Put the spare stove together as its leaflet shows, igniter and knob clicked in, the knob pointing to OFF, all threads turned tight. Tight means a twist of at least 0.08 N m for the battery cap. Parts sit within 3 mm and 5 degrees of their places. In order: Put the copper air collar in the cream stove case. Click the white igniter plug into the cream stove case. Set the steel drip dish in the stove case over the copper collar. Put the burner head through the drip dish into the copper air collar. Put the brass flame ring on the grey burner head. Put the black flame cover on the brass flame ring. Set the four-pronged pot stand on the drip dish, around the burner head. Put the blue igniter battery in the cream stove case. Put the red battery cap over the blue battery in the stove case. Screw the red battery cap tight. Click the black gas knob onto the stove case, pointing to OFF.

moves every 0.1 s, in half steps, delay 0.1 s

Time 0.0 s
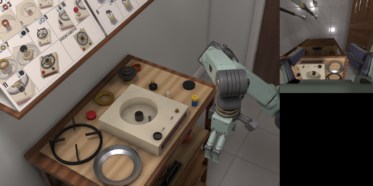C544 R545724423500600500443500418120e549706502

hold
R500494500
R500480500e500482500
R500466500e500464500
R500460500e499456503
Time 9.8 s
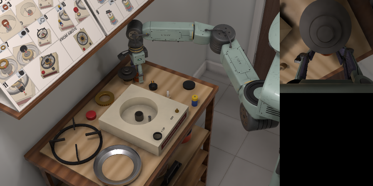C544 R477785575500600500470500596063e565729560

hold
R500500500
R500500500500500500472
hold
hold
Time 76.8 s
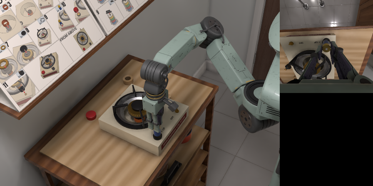C544 R496756473500600500442500418024e548710546

R500512500
R500514500
R500520500
R500526500
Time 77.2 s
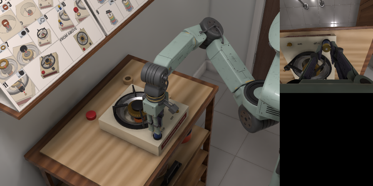C544 R496759473500600500442500418024e548711546

R500530500
R500530500
R500528500
R500524500
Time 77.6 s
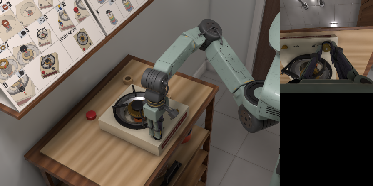C544 R496765473500600500442500419024e547713547

R500518500
hold
hold
hold
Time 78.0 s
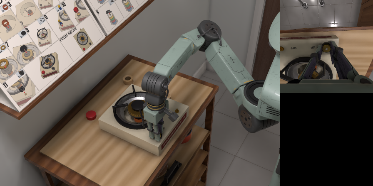C544 R496768473500600500442500418024e547715548

R500500500500500500514
hold
hold
hold
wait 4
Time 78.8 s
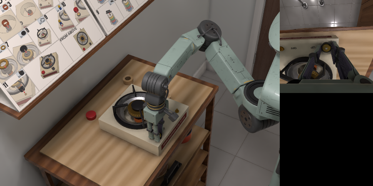C544 R496768473500600500442500418035e547715548

hold
hold
R497494499
R491484497500498500500
R472480495501496502505
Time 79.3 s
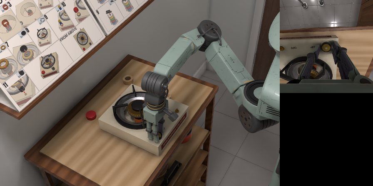C544 R496767473500600500442500418039e546715548

R448484492504492502500
R422492493505488504508
R402498499508484504500
R395502517509482506505
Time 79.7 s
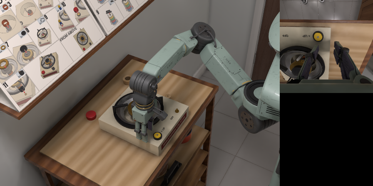C544 R483764472498600503448501415048e540714543

R396504536512480506500
R400506549512478506505
R402506558513478505500
R405510563513480505504
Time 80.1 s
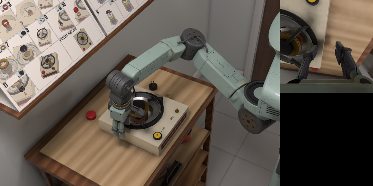C544 R462765480494599510461507408056e530716537

R406514565512482506500
R411518569511484505500
R415522574507486503500
R425528574500492500500
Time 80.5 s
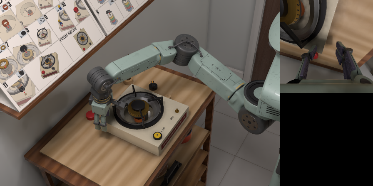C544 R441769495491598516473514405059e523720532

R433536578491498497500
R445540579483502493500
R456542581480504489500
R470538569483504490500
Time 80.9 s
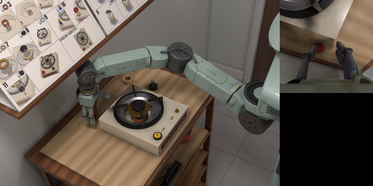C544 R430775509495600508474506404059e519726530

R483528549488502494500
R490516531493500497500
hold
hold
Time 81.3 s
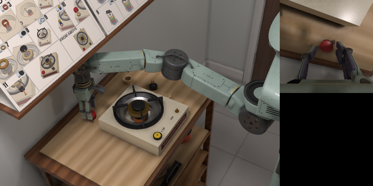C544 R426780518500600500473500404059e515732527

hold
hold
hold
R499502498
R499506496
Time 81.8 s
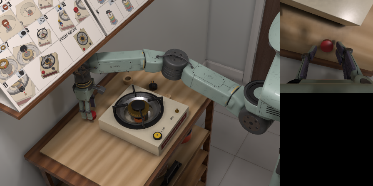C544 R426780518500600500473500404059e515732527

R498510494
R499512496
R499516498
R500522500
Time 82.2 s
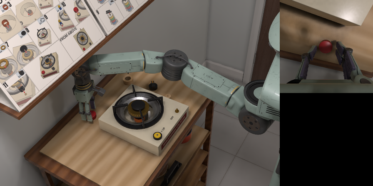C544 R426782517500600500473500404059e515733527

R500522500
R500516500
hold
hold
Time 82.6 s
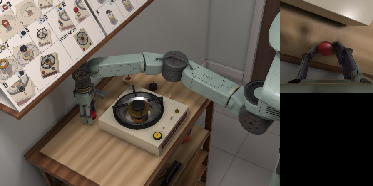C544 R426786517500600500473500404059e515735528

R500500500500500500479
hold
hold
hold
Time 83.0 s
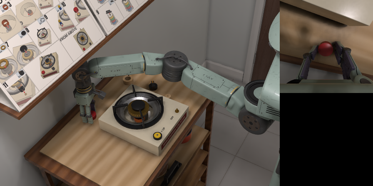C544 R426786517500600500473500404050e515735528

hold
hold
hold
R500500500500500500496
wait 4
R502488492498498501500
R502478482498492501500
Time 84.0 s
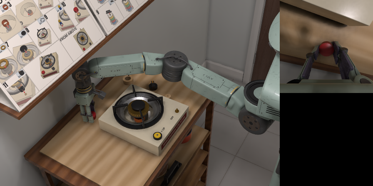C544 R426786517500600500473500404042e515735528

R505474465500484500500
R507476447500476500500
R509474428498470501500
R512472419497466502500
